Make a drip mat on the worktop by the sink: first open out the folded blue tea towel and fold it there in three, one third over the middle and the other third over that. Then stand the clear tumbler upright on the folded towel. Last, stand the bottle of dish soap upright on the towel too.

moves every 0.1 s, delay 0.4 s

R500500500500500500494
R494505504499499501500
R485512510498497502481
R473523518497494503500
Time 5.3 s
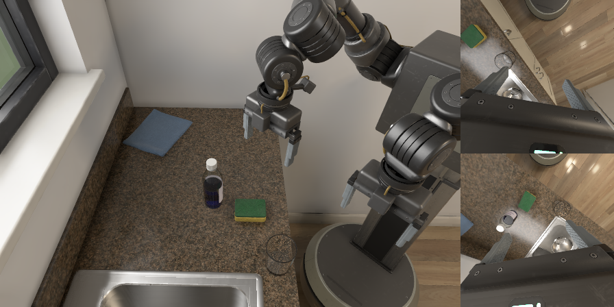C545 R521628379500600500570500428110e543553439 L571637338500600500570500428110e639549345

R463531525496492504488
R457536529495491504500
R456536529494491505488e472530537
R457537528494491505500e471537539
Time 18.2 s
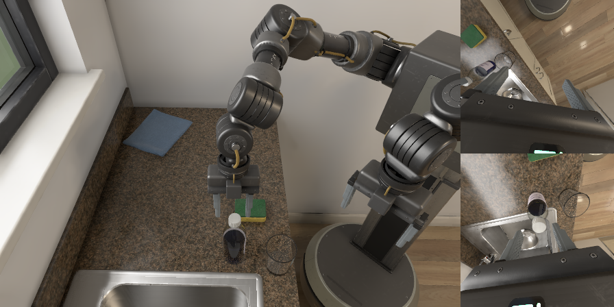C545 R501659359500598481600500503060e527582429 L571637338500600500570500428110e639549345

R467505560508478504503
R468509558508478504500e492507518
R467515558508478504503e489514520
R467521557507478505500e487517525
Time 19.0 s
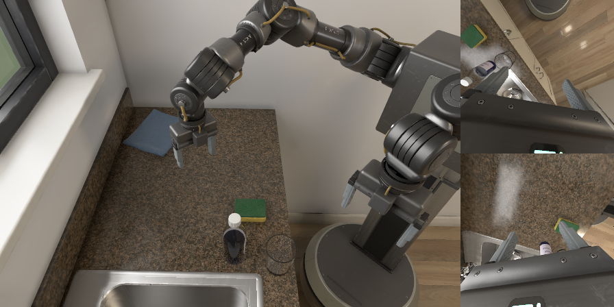C545 R475660404498600502582500557085e523580444 L571637338500600500570500428110e639549345

R468527553504478507500e492528542
R467527554504477508500e494530543
R467527554503477508504e497529543
R468526553502477508500e499531542
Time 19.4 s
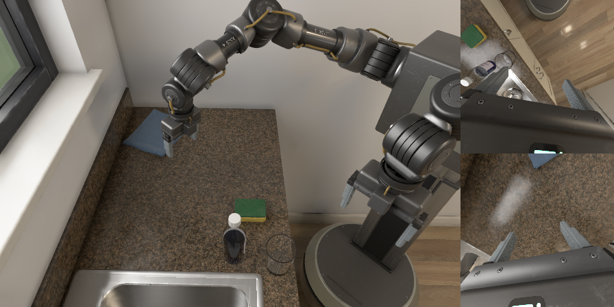C545 R462671426489599508560500580090e518589457 L571637338500600500570500428110e639549345

R468526553502478508503e502531540
R468526552501478508500e504529536
R468527552501477508500
R468527551500477508500
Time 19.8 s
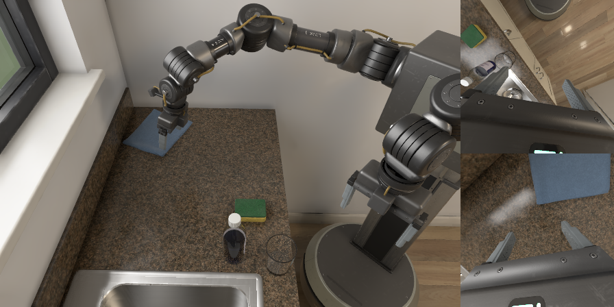C545 R449682447477597508533500594094e515600473 L571638338500600500570500428110e639549345

R471523545499479508504
R476519537499483507500
R484512523499488505500
R493506509
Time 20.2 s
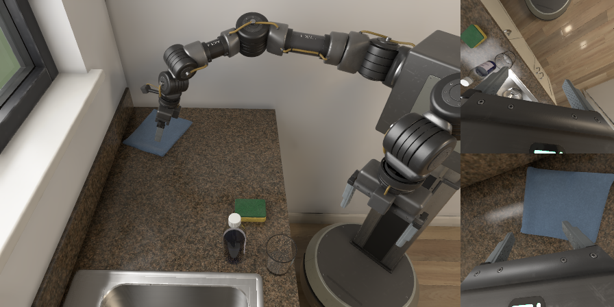C545 R436693469466594501503500600097e516612486 L571637338500600500570500428110e639549345

R498500500
hold
hold
hold
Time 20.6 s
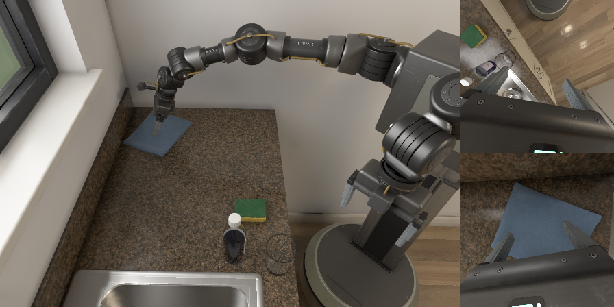C545 R426701484459591492480500598101e516621488 L571637338500600500570500428110e639549345

hold
R500507499
R500514499
R500519500
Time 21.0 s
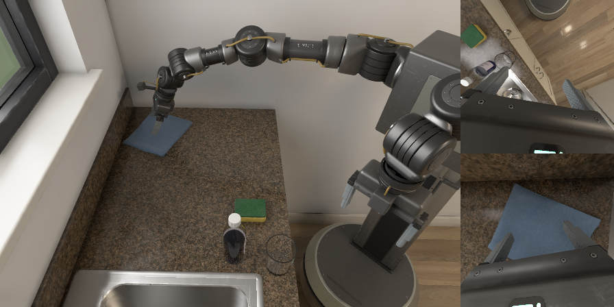C545 R426701485459591491478500598101e516621488 L571637338500600500570500428110e639549345

R500518500
R501516500
R501512500
hold
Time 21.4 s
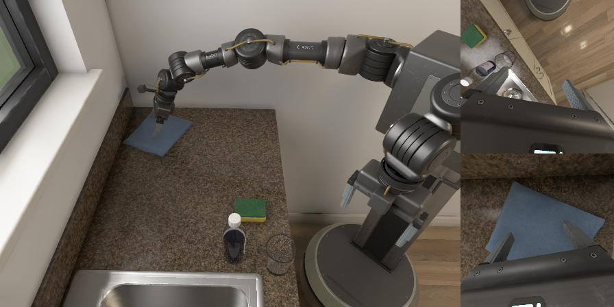C545 R426704484459591491478500598101e516623487 L571637338500600500570500428110e639549345

hold
hold
R499503500
hold
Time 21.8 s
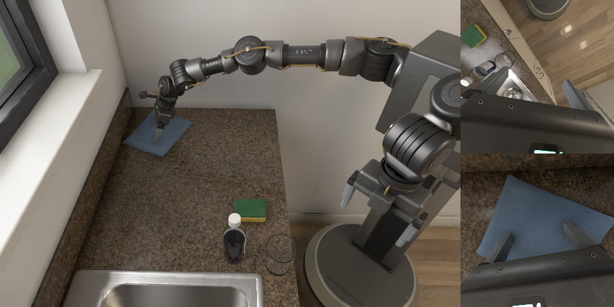C545 R426709484459591491478500598101e516628485 L571637338500600500570500428110e639549345

hold
hold
R505503494500505499500
R512503487500510497500
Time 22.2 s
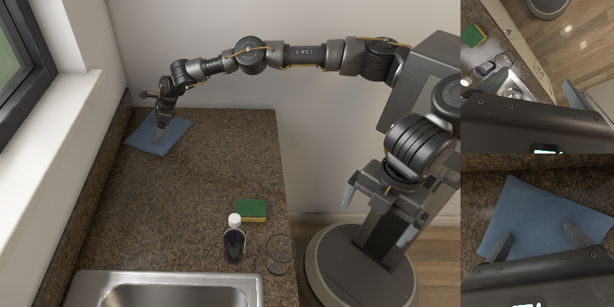C545 R426710484459591491478500598101e516628485 L571637338500600500570500428110e639549345

R520503479500515496500
R525503474501519495497
R527503470500522494496
R527503468499524493490
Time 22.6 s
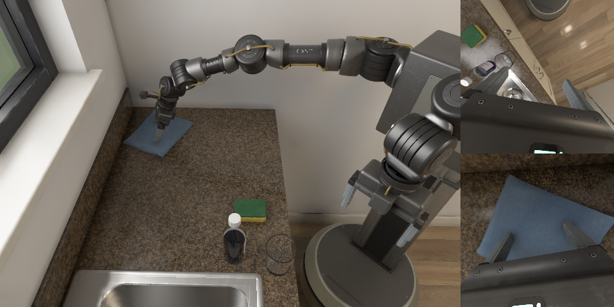C545 R427710483459591492482500598101e516627486 L571637338500600500570500428110e639549345

R527503467499526493510
R526503466499526493509
R525503466498527493500
R525503465497529493500
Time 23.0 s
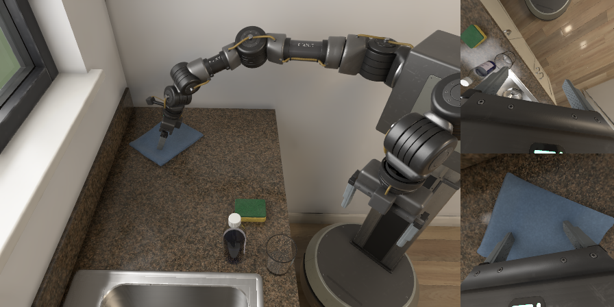C545 R438710472465593504513500599091e516622487 L571637338500600500570500428110e639549345

R525503464496530493500
R525503463496530494500
R525503463495530495500
R525503462495530495500
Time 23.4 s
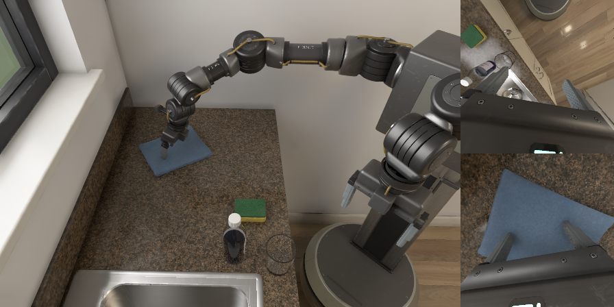C545 R446710461474596512543500590100e515622480 L571637338500600500570500428110e639549345

R524503463494529495500e500501476
R524503462494529496500e499497479
R524503462493530497500e499495487
R524503461493530497500e501496490
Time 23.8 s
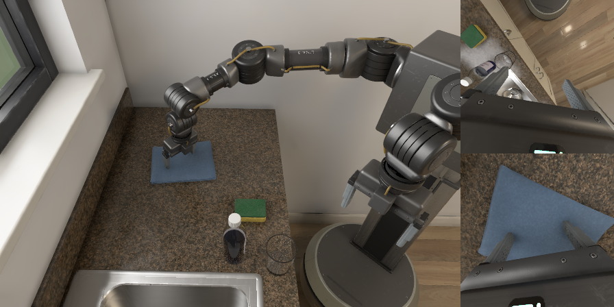C545 R456710446487598514576501566100e514624468 L571637338500600500570500428110e639549345

R523503461493529498500e500496493
R522503462493528499500e499496497
R519503468494525500500e499496500
R514502475495519500500e499497500
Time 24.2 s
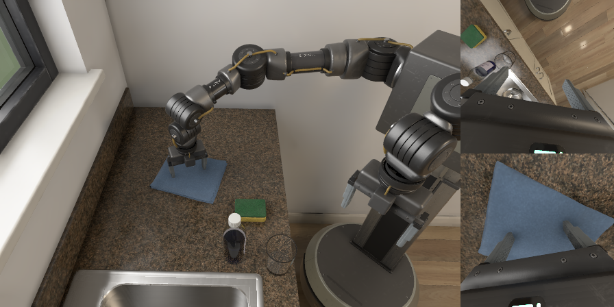C545 R466710430498600508597500526100e513622459 L571637338500600500570500428110e639549345

R508503485497511500500e500498500
hold
hold
hold
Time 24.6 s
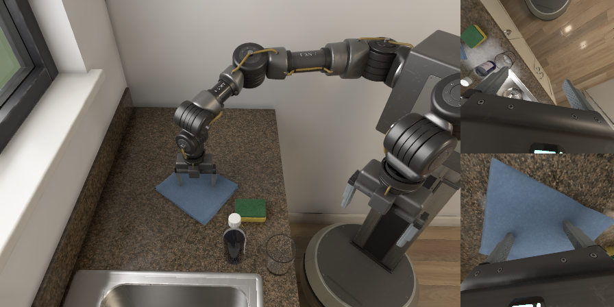C545 R474710418500600501600500493100e513621458 L571637338500600500570500428110e639548345

hold
R502502506
R503501510
R502492510
R502483502500500500490e500484502
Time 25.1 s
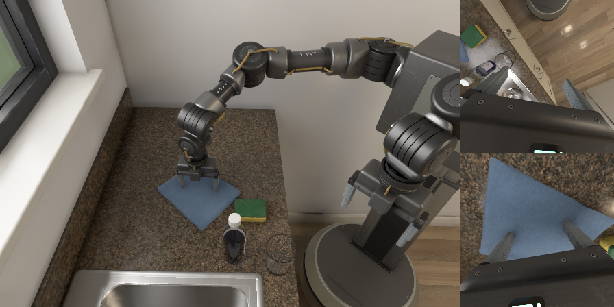C545 R475710416500600500599500489100e513620458 L571637338500600500570500428110e639549345

R504480480500501500490e501483484 Le500499500
R508483458500501500460e502488466
R512491441501501500460
R512492435501501500460
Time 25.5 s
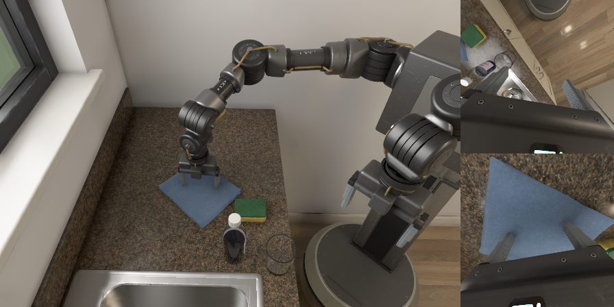C545 R475710419500600500599500489100e513620461 L571637338500600500570500428110e639549345

R512498443500502500460e512498446
R509498457500501500460e510496457
R504498478500501500466
R502498491
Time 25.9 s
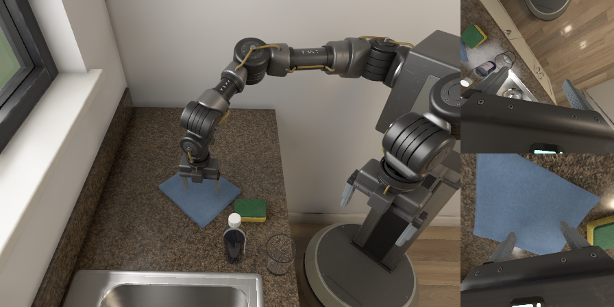C545 R479703402500600500599500488076e515615444 L571637338500600500570500428110e639549345

hold
hold
hold
R501506498500500502500
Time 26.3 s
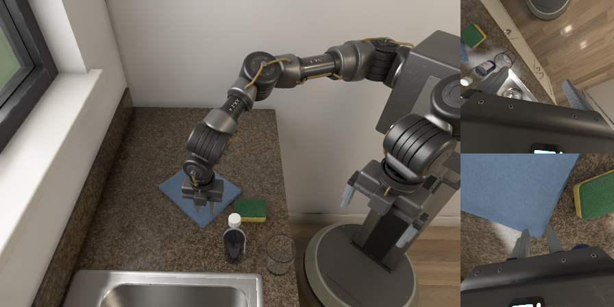C545 R482702387500600500599500487025e518614433 L571637338500600500570500428110e639549345

R503511497500500504500
R504517496501500505500
R504518495501500505500
R503517496
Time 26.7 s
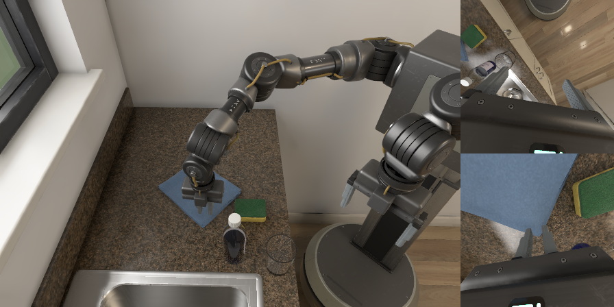C545 R482702387500600500599500486020e519614432 L571637338500600500570500428110e639549345

R501511498
R500506500
hold
hold
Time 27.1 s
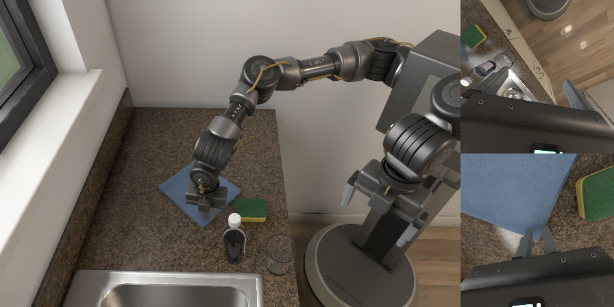C545 R483708386494600501599506486020e518617433 L571637338500600500570500428110e639549345

hold
R498503501500500499509
R496502501500500498518
R494502501499500498500
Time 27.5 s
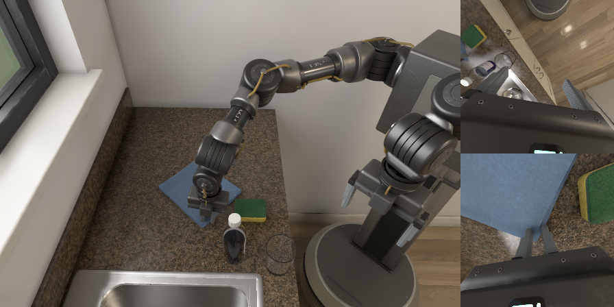C545 R483710385493600501599507486020e519619432 L571637338500600500570500428110e639549345

R494502501499499498522
R494502502
R494502501500500498509
R494502501
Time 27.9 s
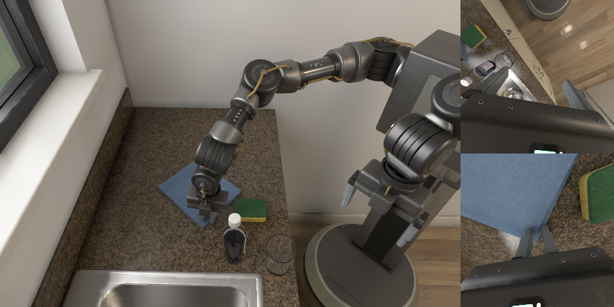C545 R483710385494600501599506486025e519619432 L571637338500600500570500428110e639549345

R494502501
hold
hold
hold
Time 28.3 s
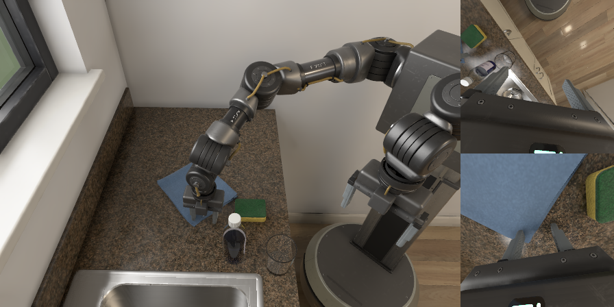C545 R480711386496600500599504487056e519620430 L571637338500600500570500428110e639549345

R505502500500498499493
R509501500500496499487
R513501500500495498500
R513501501500495498493
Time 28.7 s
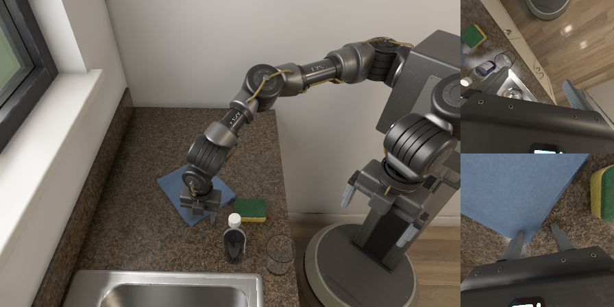C545 R479711386497600500599503486056e520620429 L571637338500600500570500428110e639549345

R513501501500494498500
R512501500500495498500
R508501500500497498500
hold
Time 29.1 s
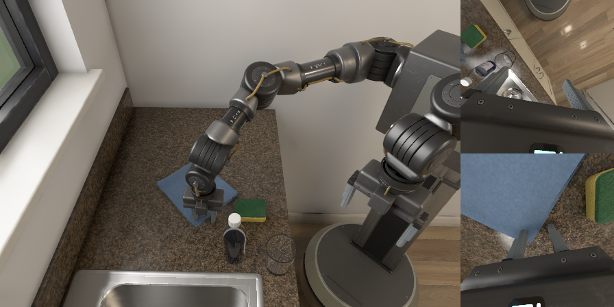C545 R482710386498600500600502491037e519619432 L571637338500600500570500428110e639549345

R501502501501499499500
hold
hold
R501502500500500499500
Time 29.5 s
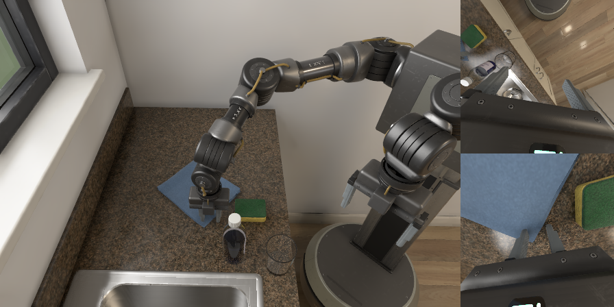C545 R486710386499600499600501496036e518619433 L571637338500600500570500428110e639549345

R501499500
R501495500
R500494501500502500496
R497496502500504503500
R495498503500506505492
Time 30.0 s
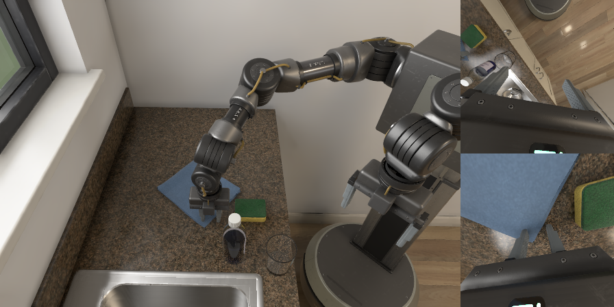C545 R486710386499600500600501497036e518619433 L571637338500600500570500428110e639549345

R495499503501507505500
R496502502501506504500
R498508501500504502500
R499509500
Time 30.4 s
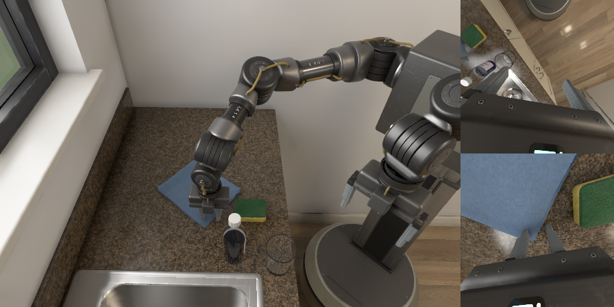C545 R485709386498600500600502494032e518618434 L571637338500600500570500428110e639549345

R500506500500500500500
hold
hold
hold
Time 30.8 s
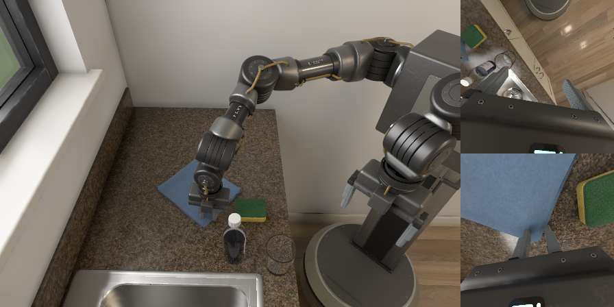C545 R484710387493600501599507487028e518618435 L571637338500600500570500428110e639549345

R498503501500500499508
R496503501500500498516
R494503501500500498500
R495503501500500498500
hold
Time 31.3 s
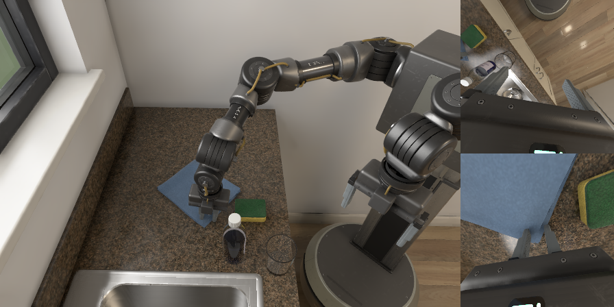C545 R484710387493600501599507486028e518619435 L571637338500600500570500428110e639549345

hold
hold
R496503501500500500508
R494503501500500500516
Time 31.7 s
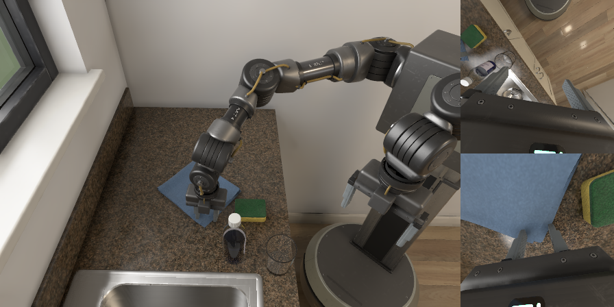C545 R482710387496600501599504486044e518620433 L571637338500600500570500428110e639549345

R493503501500500499500
R494503501500499499521
R495503501
R496503501
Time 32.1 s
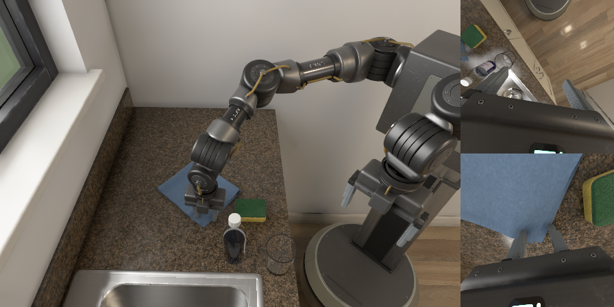C545 R481710387496600501599504486046e519620432 L571637338500600500570500428110e639549345

R497503501
hold
hold
hold
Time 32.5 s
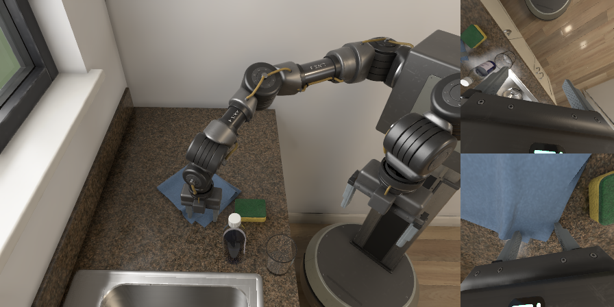C545 R479710387497600501599503487067e519620430 L571637338500600500570500428110e639549345

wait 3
R498495501500501500500
R497489500499503501490
R492486498496512501500
R487488495492522501478
R482491494489531502500
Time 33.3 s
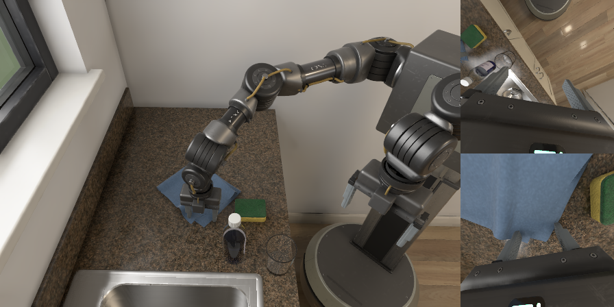C545 R479710388497600501599503487067e519620430 L571637338500600500570500428110e639549345

R479495493488534504486e494503519
R480498494490531504500e496503515
R484499495493523504500
R491500497496514503500
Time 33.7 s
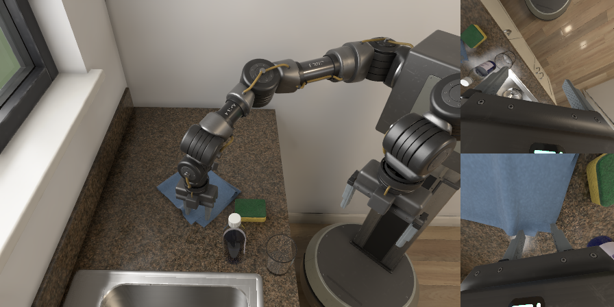C545 R475706386496600494594502467046e518619432 L571637338500600500570500428110e639549345

hold
hold
R501499500
hold
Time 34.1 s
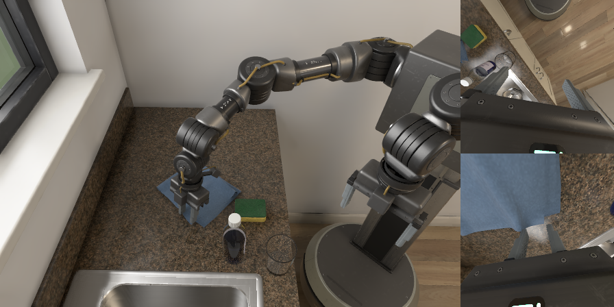C545 R468705384487598485575500434038e517620438 L571637338500600500570500428110e639549345

R502503498
R505510496501500501500
R506515495502500502500
R504516497
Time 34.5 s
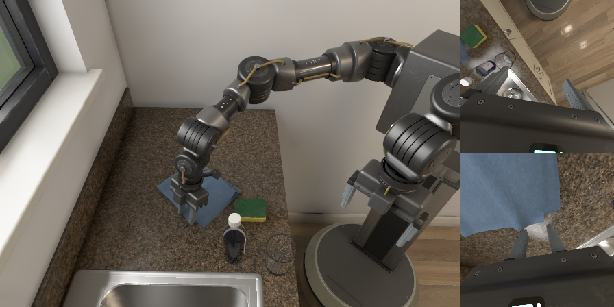C545 R468705384486598485573500432038e517621439 L571637338500600500570500428110e639549345

R501512500501500500462
R498505502500500500500
R497501503
R498501503
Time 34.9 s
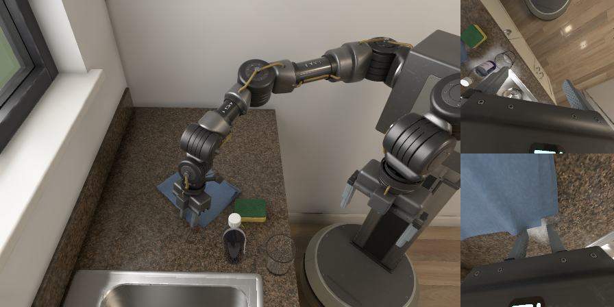C545 R470709383484598487573503432038e517623437 L571637338500600500570500428110e639549345

R498502503
R497502502
R497502503
R497502503
